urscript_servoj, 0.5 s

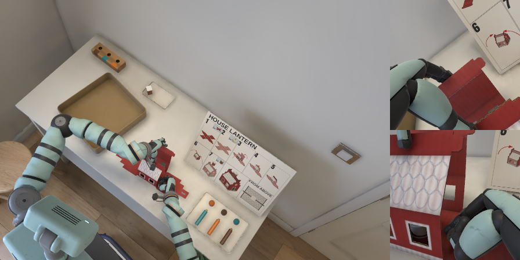R joints 56 41 -52 103 56 -44 89, 539 21 11, -11 74 -66, 99 15 0, 0, tips 18 37 68, 14 40 105, 5 36 63. L joints 96 52 -72 104 83 -93 120, 594 80 121, 4 -16 -99, -98 -20 -1, 81, tips 13 11 103, 17 -89 104, 3 -90 105. Torso joints 161. Base. Camera 233 -330 1549, 35 24 -91, 68 -73 7
servoj([0.9750, 0.7111, -0.8989, 1.8037, 0.9741, -0.7742, 1.5536]) # right
rq_move(255) # right
set_thumb([0.018, 0.037, 0.068]) # right
set_index([0.014, 0.040, 0.105]) # right
set_middle([0.005, 0.036, 0.063]) # right
servoj([1.6782, 0.9047, -1.2653, 1.8170, 1.4542, -1.6296, 2.0962]) # left
rq_move(0) # left
set_thumb([0.013, 0.011, 0.103]) # left
set_index([0.017, -0.089, 0.104]) # left
set_middle([0.003, -0.090, 0.105]) # left
set_torso([0.161])
set_base([0.000, 0.000, 0.0000])

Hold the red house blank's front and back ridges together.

servoj([0.9740, 0.7070, -0.9054, 1.7909, 0.9735, -0.7736, 1.5476]) # right
set_index([0.010, 0.053, 0.107]) # right
servoj([1.6791, 0.9242, -1.2770, 1.9129, 1.4326, -1.6660, 2.1910]) # left
rq_move(78) # left
set_thumb([0.013, -0.007, 0.104]) # left
set_index([0.017, -0.072, 0.105]) # left
set_middle([0.003, -0.073, 0.105]) # left
